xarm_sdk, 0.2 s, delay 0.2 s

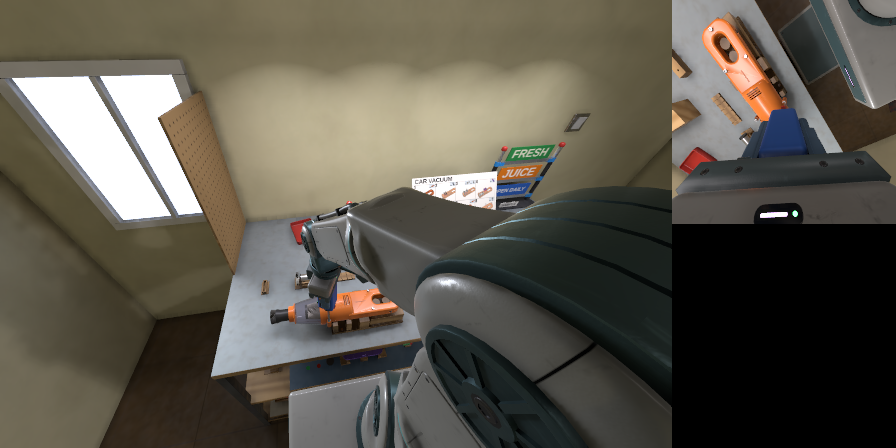R 327 98 1017, 6 -4 -100, -88 47 -7, 42. Base. Head -10 40. Camera 6 136 1528, 75 -13 -64, -17 -99 0
arm.set_servo_cartesian([326.9, 98.3, 1016.7, -176.0, -0.1, -118.4])
arm.set_gripper_position(324)
base.move(0.0, 0.0, 0.0)
head.move(-9.8, 40.2)

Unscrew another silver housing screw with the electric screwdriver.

arm.set_servo_cartesian([331.8, 95.7, 1014.7, -174.3, -0.3, -118.5])
arm.set_gripper_position(244)
base.move(0.1, 0.0, 0.0)
head.move(-9.9, 40.1)
